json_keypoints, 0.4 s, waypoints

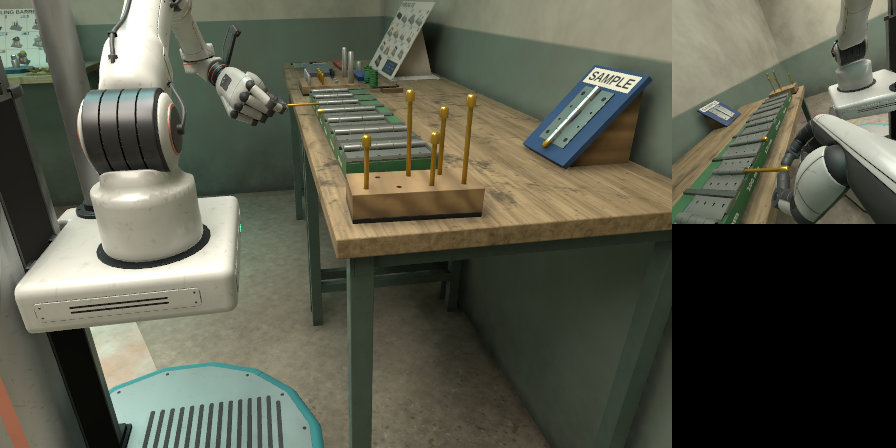R 310 521 854, 85 -6 -53, -7 -100 0, 0, tips 24 52 154, 26 79 156, 9 64 90, -14 60 80, -31 59 72. Base. Camera 244 -710 1118, 13 89 -43, 99 -16 -2
{"arm": {"points": [208.7, 528.1, 917.6, 311.1, 530.7, 854.4, 309.6, 510.7, 854.3], "thumb": [23.9, 51.6, 153.9], "index": [25.9, 79.3, 156.5], "middle": [9.2, 63.9, 89.5], "ring": [-14.0, 60.2, 79.6], "little": [-31.0, 59.4, 71.8]}, "base": [0.0, 0.0, 0.000]}

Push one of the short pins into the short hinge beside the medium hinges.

{"arm": {"points": [241.0, 527.3, 917.1, 343.5, 530.1, 854.0, 342.1, 510.2, 853.9], "thumb": [26.2, 63.7, 148.7], "index": [28.0, 67.6, 150.7], "middle": [9.2, 64.1, 89.6], "ring": [-14.2, 60.5, 79.5], "little": [-30.2, 58.7, 72.6]}, "base": [-0.1, 0.1, 0.000]}
